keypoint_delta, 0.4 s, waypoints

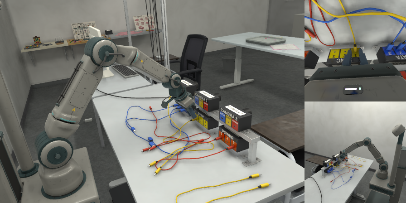R 148 541 1043, 42 89 18, -41 0 91, 22. Base. Camera 609, -4 40 92, 100 9 0

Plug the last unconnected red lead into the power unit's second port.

R448459492493499451527499458 B500500500
